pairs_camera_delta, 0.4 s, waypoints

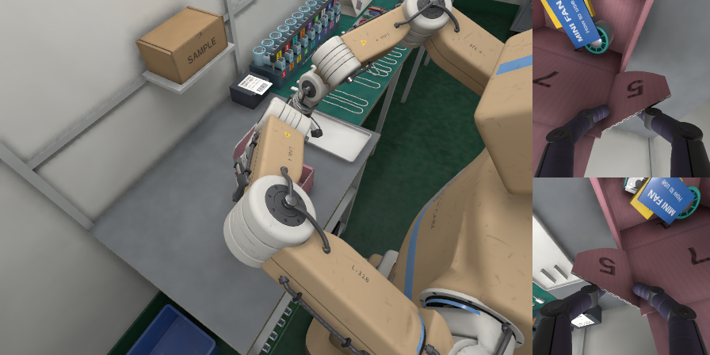R 49 -131 889, -28 32 90, -80 44 -41, 29, tips 0 -24 146, 0 22 146. L -70 21 793, -30 36 88, -22 87 -44, 29, tips 0 24 146, 0 -22 146. Base. Camera 1644, -7 -58 -81

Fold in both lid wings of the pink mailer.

R: position x=-1 y=+12 z=-9 rotation rx=-0.3 ry=+8.6 rz=+20.0 grip=+1 thumb thumb_x=+0 thumb_y=+1 thumb_z=+0 index index_x=+0 index_y=+3 index_z=+0 | L: position x=+13 y=-7 z=+4 rotation rx=+3.7 ry=-12.4 rz=-17.8 grip=+1 thumb thumb_x=+0 thumb_y=-1 thumb_z=+0 index index_x=+0 index_y=-1 index_z=+0 | base forward=+0 left=+0 turn_left=+0.0
